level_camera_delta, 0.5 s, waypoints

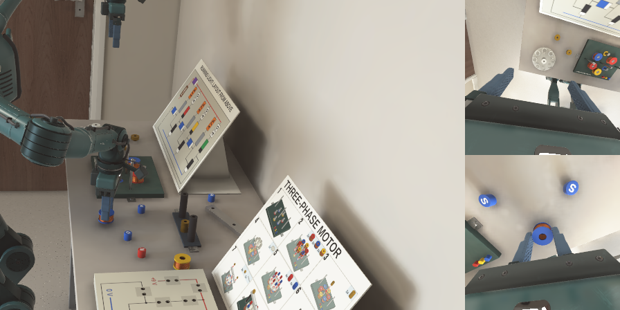R -215 858 1481, -1 100 1, -1 0 -100, 39. L -312 564 2076, 0 100 0, 27 0 -96, 110. Base. Camera 896, 5 41 91, 99 -13 0

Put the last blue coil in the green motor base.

R465463620500521500490 L500500500 B500500500
